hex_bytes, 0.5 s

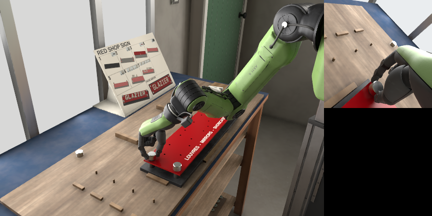R -25 509 696, 0 100 0, -99 0 16, 4, tips 5 34 125, 24 62 125, 7 45 69, -10 42 62. Base. Camera 579, 0 45 89, 100 -1 0

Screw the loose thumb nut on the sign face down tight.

80480480B800800800FFF81E7A87FD7C585D817800800800800800800800800800
